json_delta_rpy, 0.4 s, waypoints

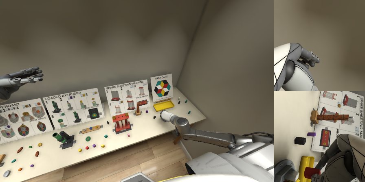R 497 -408 105, 57 -52 -64, 67 74 0, 2, tips 16 38 134, 17 63 135, 7 49 69, -11 46 61. L 598 288 586, 44 -90 -1, -89 -44 12, 104, tips 9 10 133, 25 -112 135, 7 -113 135, -11 -113 131. Base. Camera 133 -25 800, 71 -23 -67, -30 -95 0

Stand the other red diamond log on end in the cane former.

{"right": {"position": {"x": 4.7, "y": -25.8, "z": -9.9}, "rotation": {"roll": 0.6, "pitch": 0.0, "yaw": 23.5}, "grip": 0.00, "thumb": {"thumb_x": 0.0, "thumb_y": 10.0, "thumb_z": -3.0}, "index": {"index_x": 1.4, "index_y": -8.8, "index_z": -2.9}, "middle": {"middle_x": 0.0, "middle_y": -0.1, "middle_z": -0.1}, "ring": {"ring_x": 0.0, "ring_y": 0.0, "ring_z": -0.3}}, "left": {"position": {"x": -0.1, "y": -0.1, "z": 0.3}}}
